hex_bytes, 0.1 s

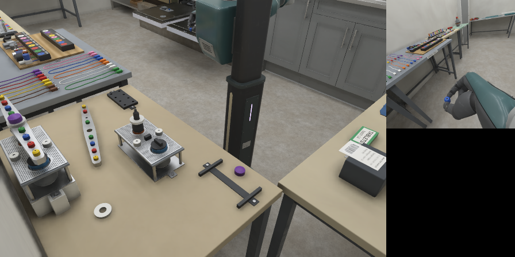R -14 510 1599, -42 70 -58, -79 3 61, 4, tips 15 33 124, 16 59 126, 7 45 63, -10 42 56, -22 42 51. Base. Camera 1458, -1 60 80, 100 1 0

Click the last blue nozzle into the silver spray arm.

800800800800800800FF080080080080080080080080080080080080080080080080080084B
